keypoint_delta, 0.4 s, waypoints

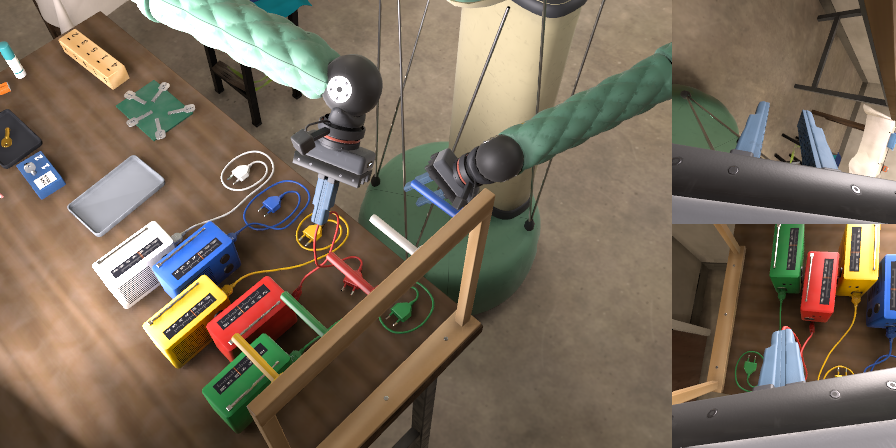R -90 903 601, -28 81 -52, -88 0 48, 0. L 80 1205 846, -73 68 13, -58 -70 43, 32. Camera 1901, -6 84 54, 100 7 0

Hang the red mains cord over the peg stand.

R494339492492496497493496498 L500500500
